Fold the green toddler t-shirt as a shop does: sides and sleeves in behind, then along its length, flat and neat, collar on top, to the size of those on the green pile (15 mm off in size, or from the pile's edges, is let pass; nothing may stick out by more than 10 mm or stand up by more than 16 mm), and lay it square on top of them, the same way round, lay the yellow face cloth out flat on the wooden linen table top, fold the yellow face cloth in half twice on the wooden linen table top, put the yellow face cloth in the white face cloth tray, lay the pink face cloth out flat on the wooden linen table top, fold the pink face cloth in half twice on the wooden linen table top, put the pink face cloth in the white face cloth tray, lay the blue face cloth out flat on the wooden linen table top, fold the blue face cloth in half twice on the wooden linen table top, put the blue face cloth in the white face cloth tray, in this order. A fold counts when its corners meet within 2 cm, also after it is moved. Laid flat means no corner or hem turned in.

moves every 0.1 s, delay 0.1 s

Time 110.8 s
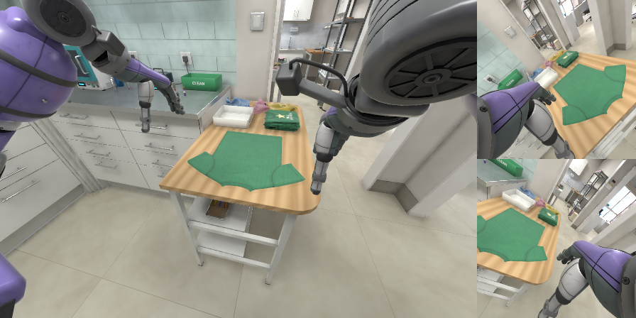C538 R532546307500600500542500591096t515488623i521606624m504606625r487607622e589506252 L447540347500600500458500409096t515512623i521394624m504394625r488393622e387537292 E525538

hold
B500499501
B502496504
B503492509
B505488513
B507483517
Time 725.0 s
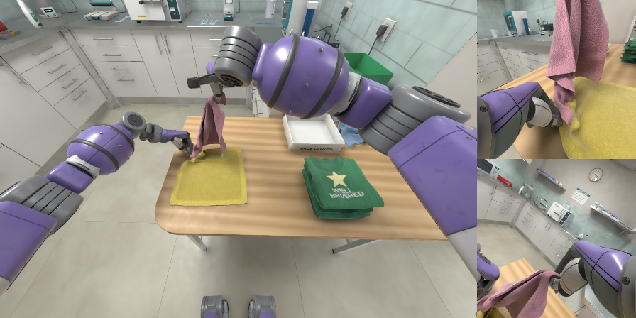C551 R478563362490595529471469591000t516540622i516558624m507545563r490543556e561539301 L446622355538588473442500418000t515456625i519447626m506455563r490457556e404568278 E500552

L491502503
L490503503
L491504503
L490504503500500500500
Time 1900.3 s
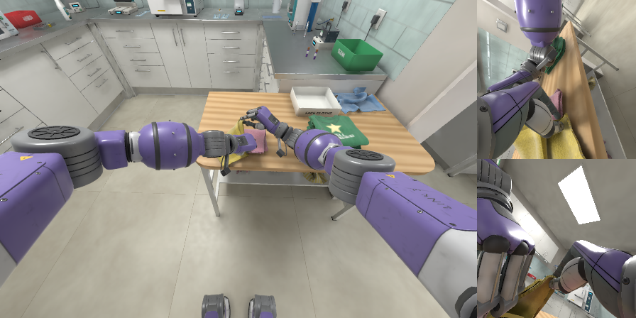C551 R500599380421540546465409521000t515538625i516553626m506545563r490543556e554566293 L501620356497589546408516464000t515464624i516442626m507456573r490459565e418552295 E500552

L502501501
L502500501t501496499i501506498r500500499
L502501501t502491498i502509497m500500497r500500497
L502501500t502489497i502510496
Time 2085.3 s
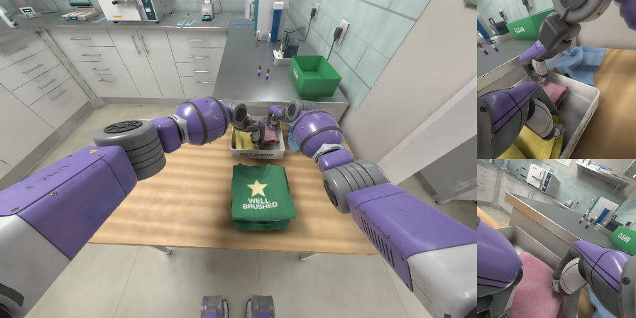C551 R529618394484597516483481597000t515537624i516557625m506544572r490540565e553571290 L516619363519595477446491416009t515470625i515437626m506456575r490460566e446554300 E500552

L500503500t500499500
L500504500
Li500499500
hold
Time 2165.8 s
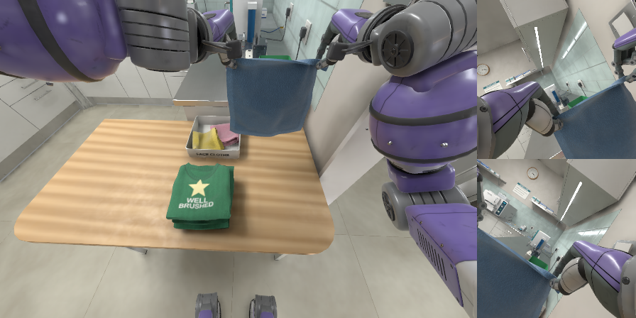C551 R542535352498582557503443582000t516539624i517556625m507545562r490543556e579570280 L492535352527581552486557419000t515460623i516442625m506455563r490456556e403502287 E500552

B500523500
B499527500
B499530500
B499532500
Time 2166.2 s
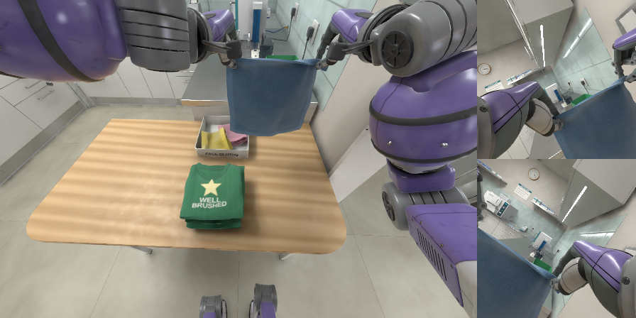C551 R542535352498582557503443582000t516539624i517556625m507545562r490543556e579570280 L492535352527581552486557419000t515460623i516442625m506455563r490456556e402502286 E500552

B499534500
B499536500
B499538500
B498540500
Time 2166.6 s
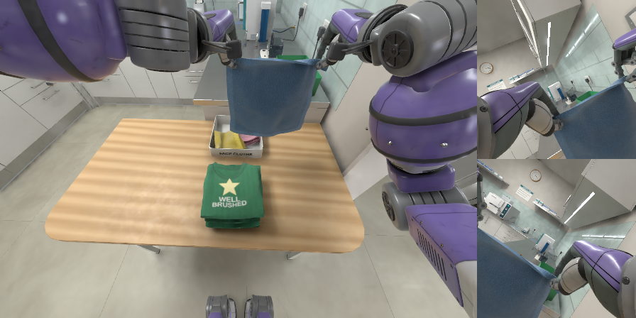C551 R542535352498582557503443582000t516539624i517556625m507545562r490543556e579570280 L492535352527581552486557419000t515460623i516442625m506455563r490456556e403502287 E500552

B498542500
B498541500
B499541500
B499540500
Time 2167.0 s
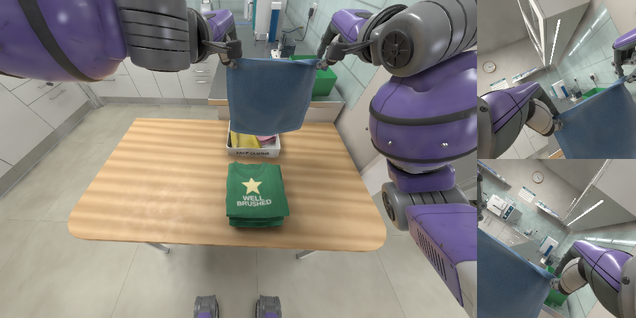C551 R542535352499582557503443582000t516539624i517556625m507545562r490543556e579570280 L492535352527581552486557419000t515460623i516442625m506455563r490456556e403502287 E500552

B499540500
B499539500
B499539500
B498537500
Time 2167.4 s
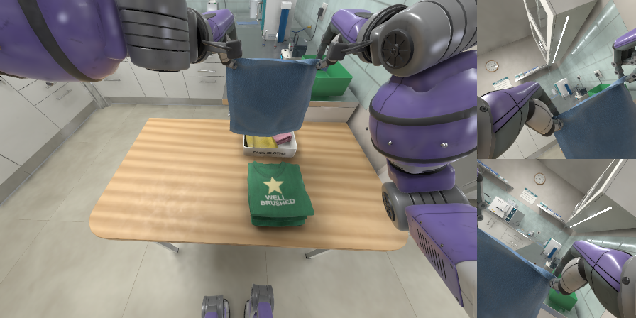C551 R542535352499582557503443582000t516539624i517556625m507545562r490543556e581570280 L492535352527581552486557419000t515460623i516442625m506455563r490456556e405502287 E500552

B498536500
B499533500
B499530500
B499527500
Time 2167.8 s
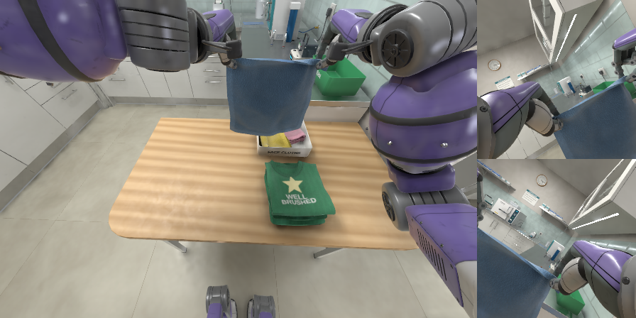C551 R542535352499582557503443582000t516539624i517556625m507545562r490543556e579570280 L492535352527581552486557419000t515460623i516442625m506455563r490456556e403502287 E500552

R501500500 B499524500
B500521500
B500518500
B500514500
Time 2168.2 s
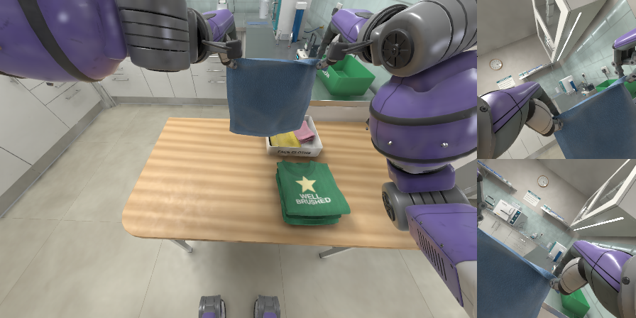C551 R542535352499582557503443582000t516539624i517556625m507545562r490543556e580570280 L492535352527581553486557419000t515460623i516442625m506455563r490456556e404502287 E500552

B499510500
B499506500
B499503500
B496505500
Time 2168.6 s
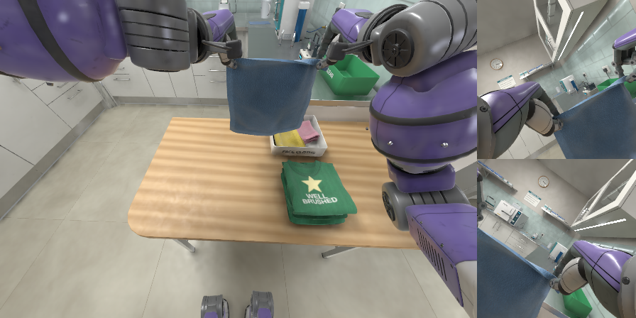C551 R542535352499582557503443582000t516539624i517556625m507545562r490543556e579570280 L492535352527581552486557419000t515460623i516442625m506455563r490456556e403502287 E500552

B490512500
B482520500
B476527500
B471532500
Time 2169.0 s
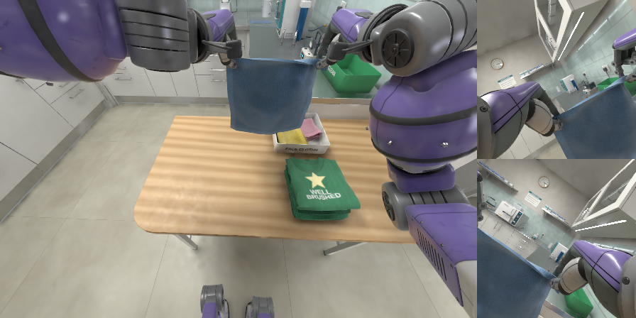C551 R542535352498582557503443582000t516539624i517556625m507545562r490543556e580570281 L492535352527581552486557419000t515460623i516442625m506455563r490456556e404502287 E500552

R499499499501500500500 B470535500
B471533500
B473531500
B476526500
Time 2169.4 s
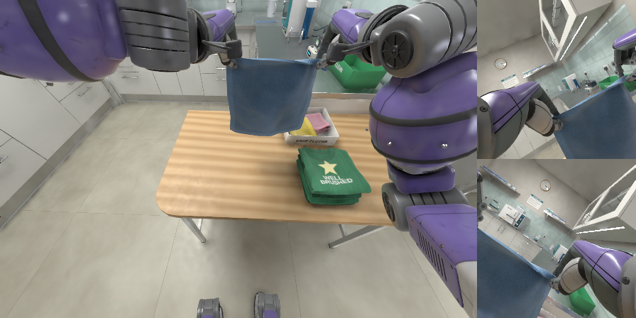C551 R542535352498582558503443582000t516539624i517556625m507545562r490543556e580570280 L492535352527581553486557419000t515460623i516442625m506455563r490456556e403502287 E500552

B482520500
B490512500
hold
hold
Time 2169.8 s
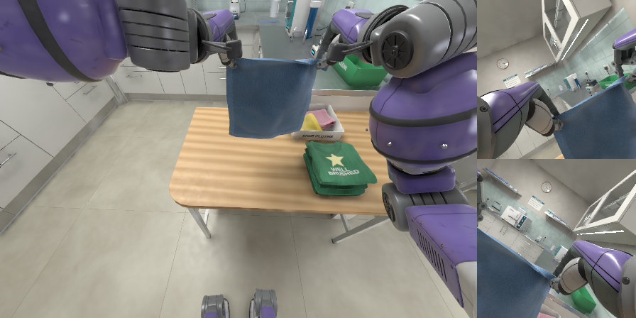C551 R542535352499582558503442582000t516539624i517556625m507545562r490543556e580570280 L492535352527581553486557419000t515460623i516442625m506455563r490456556e403502287 E500552

hold
hold
hold
hold
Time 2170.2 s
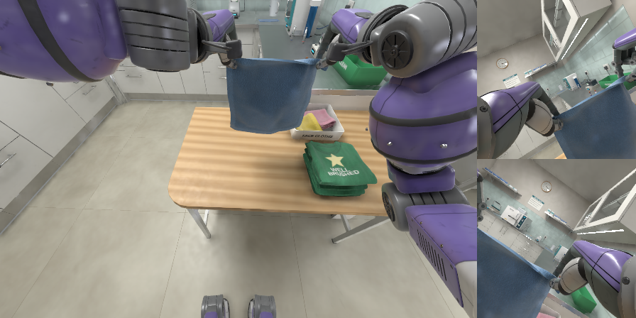C551 R542535352498582558503443582000t516539624i517556625m507545562r490543556e579570280 L492535352527581552486557419000t515460623i516442625m506455563r490456556e403502287 E500552

hold
hold
hold
hold
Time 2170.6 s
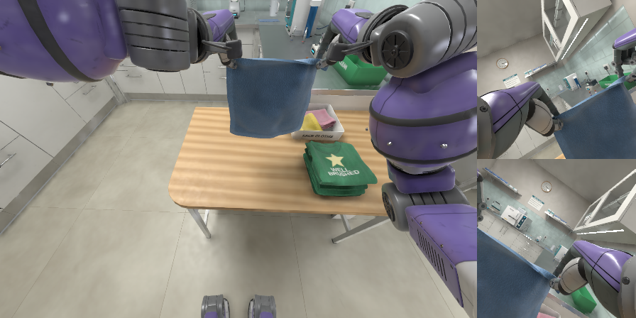C551 R542535352498582557503443582000t516539624i517556625m507545562r490543556e579570280 L492535352527581552486557419000t515460623i516442625m506455563r490456556e403502287 E500552

hold
hold
hold
R495501506500499500500 L495501506
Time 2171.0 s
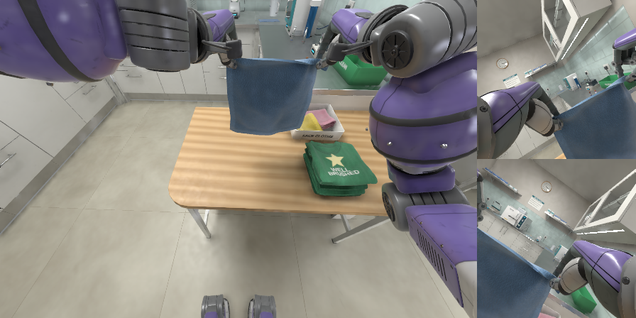C551 R542535352498582557503443582000t516539624i517556625m507545562r490543556e579570280 L492535352527581552486557419000t515460623i516442625m506455563r490456556e403502287 E500552

R490503512 L490503512500499500500
R486504517500498501500 L486505516
R485505518500498501500 L485506517500498501500
R486505518500498501500 L484506518
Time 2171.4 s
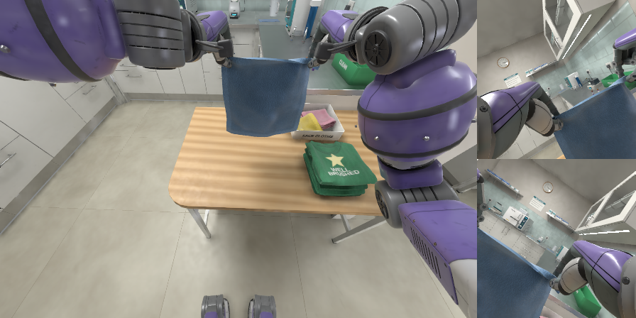C551 R538537357497582557502443582000t516539624i517556625m507545562r490543556e577570281 L488537357526581553487557419000t515460623i516442625m506455563r490456556e401503286 E500552

R485507518500498501500 L484506519500498501500
R485508519501497501500 L484507519e496503498
R484509520501497502500 L484509519501498500500
R484510519500497502500 L484510518501498500500
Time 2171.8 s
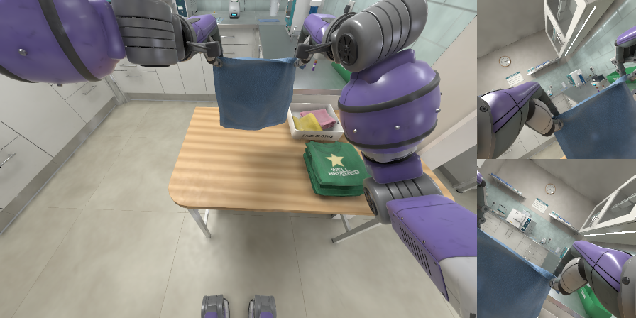C551 R532539365494582557499443582000t516539624i517556625m507545562r490543556e572570284 L481539365524581553488557419000t515460623i516442625m506455563r490456556e399505286 E500552

R484510518500497502500 L483512517500497501500
R485511516500497501500 L484511516
R486513515501497501500 L484513515500498501500
R487514512501497501500 L486513512501497501500
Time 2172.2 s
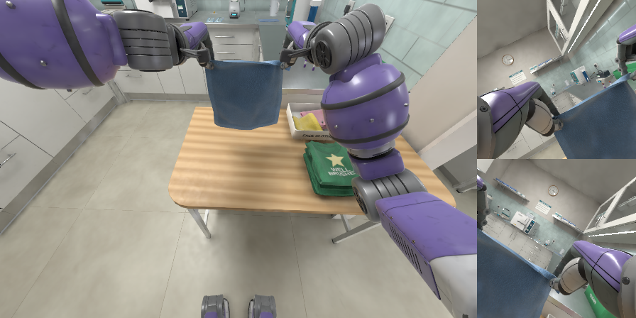C551 R525544372490582556497443582000t516539624i517556625m507545562r490543556e567571285 L475544372522581554490557418000t515460623i516442625m506455563r490456556e398509286 E500552

R487516510500497502500 L487515509
R488516507 L488516507500498500500e497507499
R489519505499499500500 L487519505
R490522504 L488521504499500500500
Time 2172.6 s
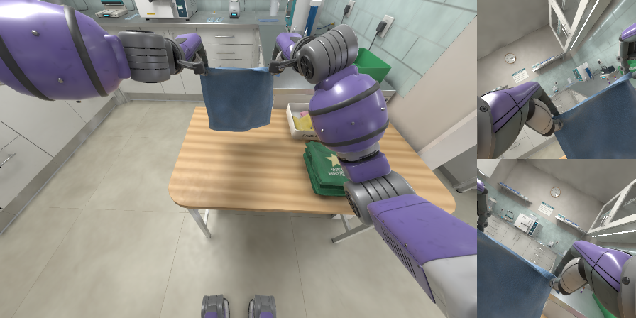C551 R520550376486582556496443582000t516539624i517556625m507545562r490543556e564574285 L469550376519581555492557418000t515460623i516442625m506455563r490456556e397513286 E500552

R491525504 L489525504
R492524503 L492524503499500500500
R495523501499500500500 L494524501
R498522497 L497522497499500500500e500509501
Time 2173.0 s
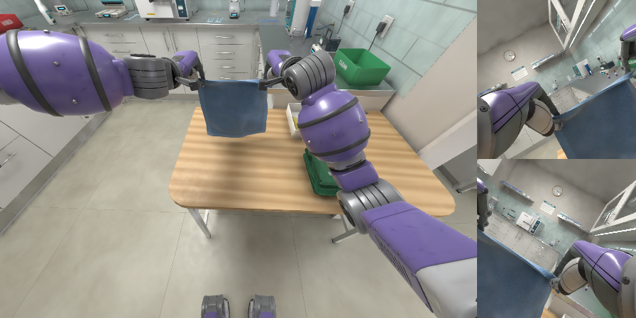C551 R516560377487582555495444582000t516539624i517556625m507545562r490543556e562578282 L465560377519582554492556418000t515460623i516442625m506455563r490456556e395518285 E500552

R500521493499500500500 L499521493
R500520486499500500500 L500519487499500500500
R501520481 L500519481
R501519477499500500500 L500519477499500500500
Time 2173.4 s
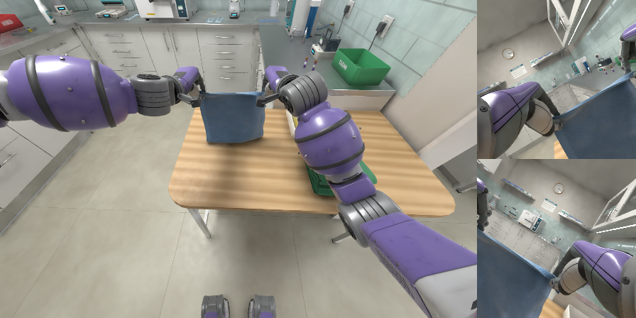C551 R516569374487583554495445583000t516539624i517556625m507545562r490543556e562582277 L465569373519583553492555417000t515460623i516442625m506455563r490456556e394522285 E500552

R500519475498500500500e510514480 L501520474498500501500
R500519474 L500519474
R500520473498500500500 L500520473498500500500e493508493
R500520475 L500519475e493507493
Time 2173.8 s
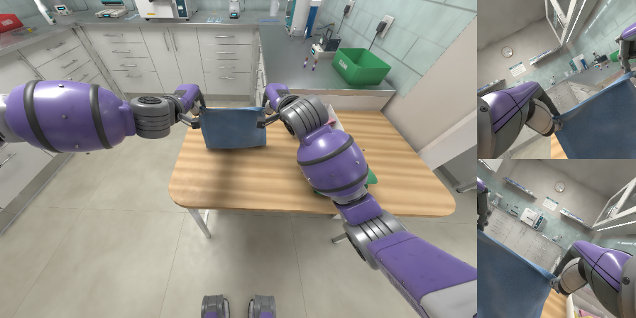C551 R516577362487584552495447584000t516539624i517556625m507545562r490543556e566589267 L465577361519584551492553416000t515460623i516443625m506455563r490456556e390528281 E500552

R500520476 L500521476
R501521477499500500500 L500521476499500500500
R501520476 L500521476
R500521475498500500500 L501521475498500500500
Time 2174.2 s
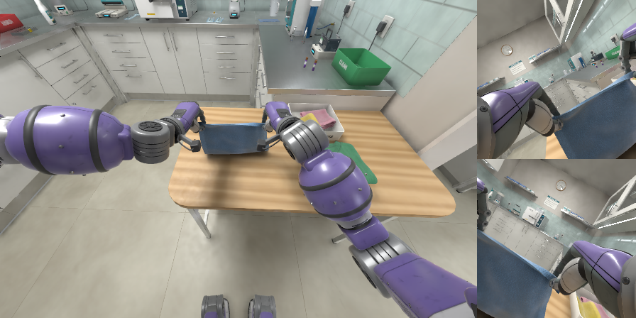C551 R516585353486585552495447585000t516539624i517556625m507545562r490543556e568593259 L465585353519584550492552415000t515460623i516443625m506455563r490456556e389531279 E500552

R500520475 L501520475
R500520475 L500520475e497509495
R501521475499500500500 L500520475499500501500
R500519476 L500518476
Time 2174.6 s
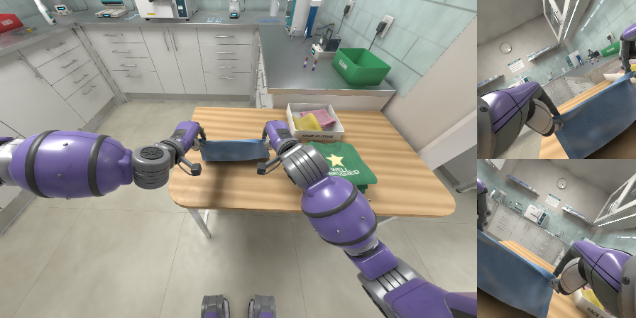C551 R516594342486585550495449586000t516539624i517556625m507545562r490543556e570597245 L465594341518585549492551414000t515460623i516443625m506455563r490456556e387537277 E500552

R500519476498500500500 L500519476
R500518476 L500518476499500500500
R500517477e507501476 L500518477498500500500
R501517476499500499500e507500475 L501517477
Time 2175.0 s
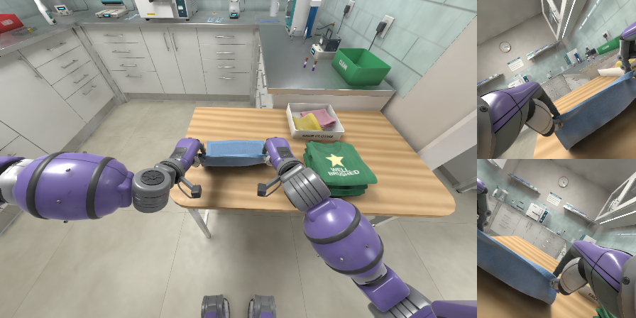C551 R516601333486586549495450587000t516539624i517556625m507545562r490543556e571599237 L465601332518586548492550414000t515460623i516443625m506455563r490456556e386541274 E500552

R501517477 L500517477499500500500
R500517477498500500500 L500516477499500500500e500509496
R500515478 L500515478e500508497
R500514479 L501514479499500500500
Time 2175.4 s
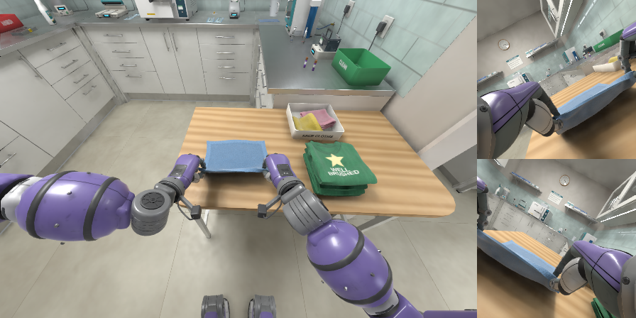C551 R516608323487587547495452587000t516539624i517556625m507545562r490543556e573599226 L465607323518587547492549413000t515460623i516443625m506455563r490456556e386546272 E500552

R501514480499500500500 L500514480
R500512482 L500512482499500500500
R500510484499500500500 L500511483
R500510485 L500510484499501500500
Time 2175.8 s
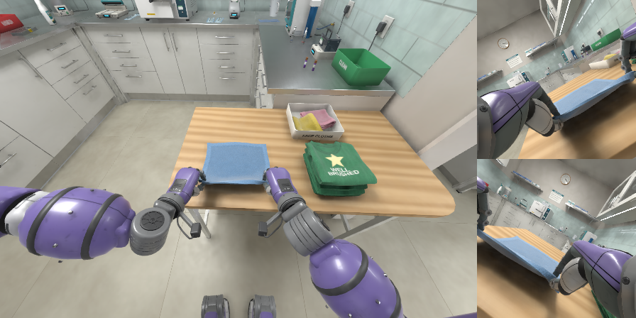C551 R516613315487588546495453588000t516539624i517556625m507545562r490543556e573598217 L465613315518587545492547412000t515460623i516443625m506455563r490456556e386550271 E500552

R501508486 L500508486
R501508487 L500507488e502505500
R500507488 L500507488
R500506489 L500506489
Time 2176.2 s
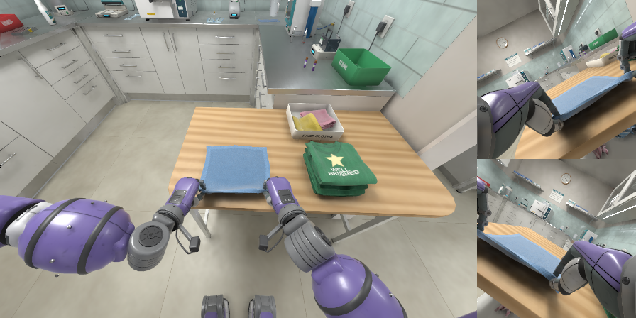C551 R517616309487588546495453588000t516539624i517556625m507545562r490543556e573596208 L465616309519587545491547412000t515460623i516443625m506455563r490456556e386553269 E500552

R500505490 L500506490
R500505491 L500505492
R500504493 L500504493
R500502496 L500502495e499505495
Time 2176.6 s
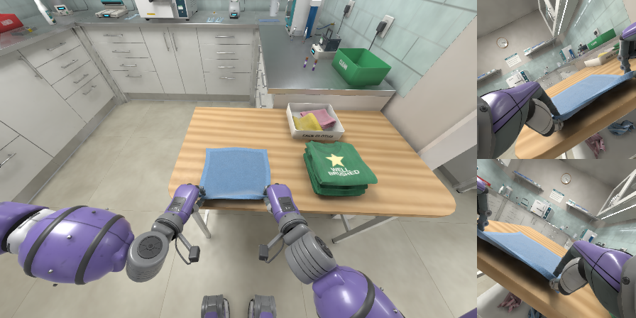C551 R517618306487588546495453588000t516539624i517556625m507545562r490543556e573595205 L465618305519587545491547412000t515460623i516443625m506455563r490456556e386555268 E500552

Le500503496
hold
hold
hold
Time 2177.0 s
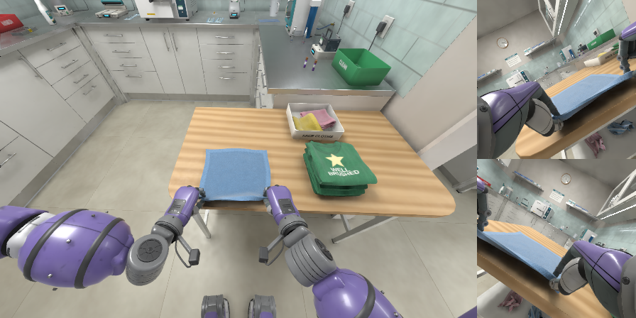C551 R517619305487588546495453588000t516539624i517556625m507545562r490543556e573595204 L465619305518587545491547412000t515460623i516443625m506455563r490456556e386556267 E500552

hold
R500501499t500504498i500494498m499500501 L500500499i501506498
Rt500504499i500495499r500500501 Lt501496499m500500501r500501501
R501501498t500502499i500497499m500500503r500499503 L500501498t500498500i500504499m500501503r500502503
R501500498t500498500i500502500m500499504r500498506 L499501498t500504501i499499500m500500504r500501505
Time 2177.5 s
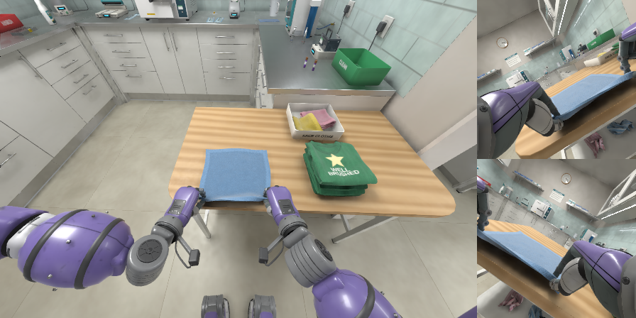C551 R517619305487588546495453588000t515538624i516556625m506545564r490542557e573595203 L465619304519587545491547412000t515460623i516442625m506455564r490458557e386556267 E500552

R500501497t500494500i500505500m500498508r500498508 L499501498t500507501i499497500m500501509r500500507
R500501498i499504501m500499508 L500501498r500501506
R500501498t500493501i499506501m500500506r500500504 L500501497t500507500i499495500r500501505
R500500498t500496501m500501503r500500502 Lt500503500i500497500m500500502r500502503
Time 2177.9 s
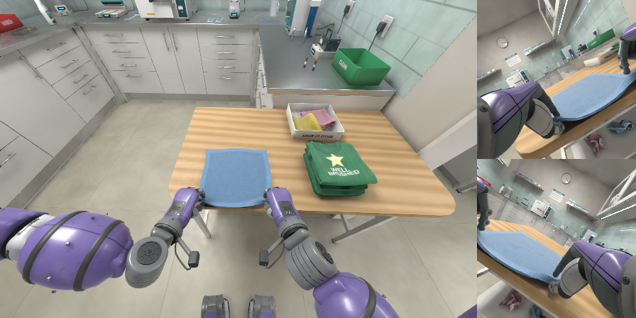C551 R517619304487588546495453588004t515533624i516561626m507543572r490540565e573594202 L465619303519587545491547412004t515467624i516440625m507456572r490459564e386557267 E500552

R500500498t500495500i500504499m500501502 L500500498t500505500i500495500m500500502
R500501498t500499500i500501499 L500500498t500503500i500497500
R500501498t500496500i500504500 L500501497t500505500i500495500
R500500498 Lt500503500
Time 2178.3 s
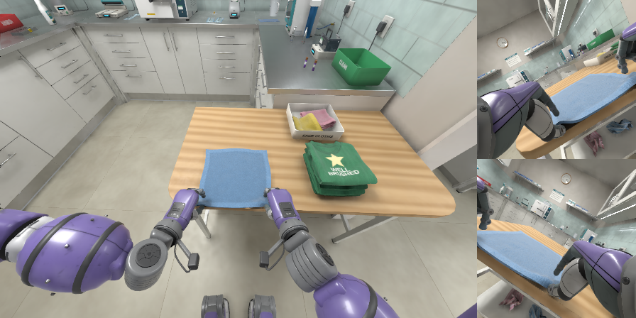C551 R517619303487588546495453588010t515529624i516564625m507544574r490540566e573594201 L465619303519587545491547412012t515472624i516435625m507456574r490460566e386557266 E500552

R500496497t500497500i500504500 L500497498t500503500
R500492497t500498500e505498502 L500492498i499498500
R500490497 L500489497
R500489498t500499500 L499489498
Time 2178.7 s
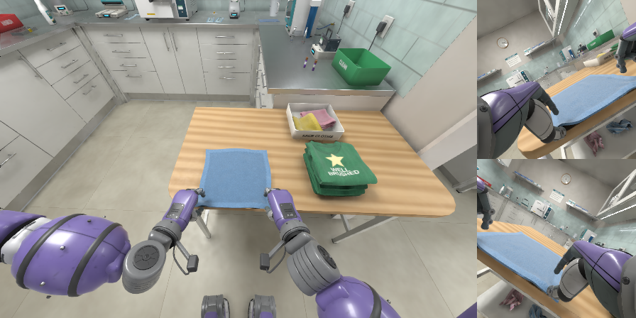C551 R517617302487588546495453588016t515525624i516568625m507544574r490540566e574594201 L465617302519587545491547412016t515475624i515431625m507456574r490460566e385557266 E500552

R500490498t500499500 L500489498
R500489500499500500500t500497500i499502500 L500489500499499500500t500502500i500498500
R500488510495501499500 L503488510495497502500
R499486522490502497500t500497500i500503500 L505487522490495504500t500503500i500497500e508487521
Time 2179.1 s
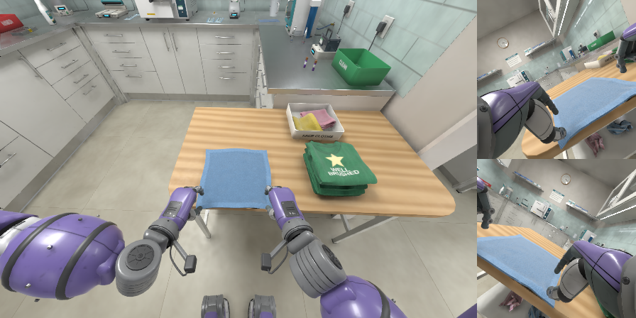C551 R517613302487588545495454589018t515524624i515570625m507544574r490540566e575593202 L465613301518588544492546411018t515476624i515430625m507456574r490460566e384555265 E500552

R498486529487502497500t500498500i500503500 L507486528488495505500t500503500e512483527
R498485529487502497500t500498500i500503500 L507485529487495505500t500503500i500497500e513481528
R499485528487502497500t500497500i500503500 L507485528487494505500t500503500e514481527
R499487527487502497500t500497500 L506487527487494504500t500503500i500497500e514481524
